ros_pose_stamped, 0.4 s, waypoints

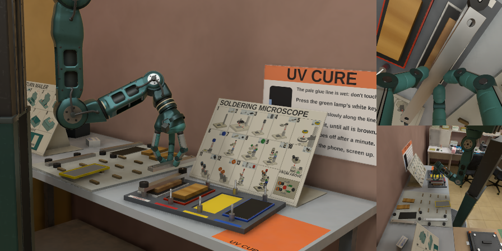R 363 15 101, -1 1 -100, -72 69 1, 21, tips 0 -26 153, 13 8 150, -13 7 150. Base. Camera 237 -1385 467, 13 98 -18, 99 -13 2
pose: {position: {x: 0.3632, y: 0.0151, z: 0.1008}, orientation: {x: 0.392, y: -0.920, z: -0.007, w: 0.001}}
gripper: {position: 0.0208}
thumb: {thumb_x: 0.0000, thumb_y: -0.0258, thumb_z: 0.1534}
index: {index_x: 0.0132, index_y: 0.0076, index_z: 0.1503}
middle: {middle_x: -0.0130, middle_y: 0.0075, middle_z: 0.1503}
base: {forward: 0.0000, left: 0.0000, turn_left: 0.000}

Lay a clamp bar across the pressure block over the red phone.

pose: {position: {x: 0.4011, y: -0.0610, z: 0.0929}, orientation: {x: 0.399, y: -0.917, z: -0.001, w: 0.000}}
gripper: {position: 0.0061}
thumb: {thumb_x: 0.0000, thumb_y: -0.0117, thumb_z: 0.1479}
index: {index_x: 0.0062, index_y: 0.0026, index_z: 0.1463}
middle: {middle_x: -0.0060, middle_y: 0.0025, middle_z: 0.1463}
